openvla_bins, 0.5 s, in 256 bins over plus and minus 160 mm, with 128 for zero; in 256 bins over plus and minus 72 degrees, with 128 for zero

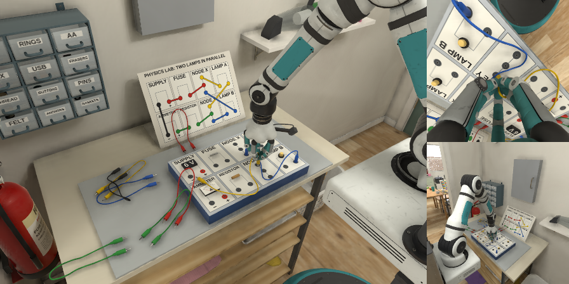R 155 43 1063, 4 76 65, -93 27 -26, 2, tips 0 -7 146, 8 -1 146, 5 8 146, -5 8 146, -8 -2 146. Base. Camera 811, 1 -77 -63

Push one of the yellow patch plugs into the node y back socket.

128 122 123 128 128 128 0 128 128 128 126 128 127 127 127 127 129 127 128 129 128 127 128 128 128
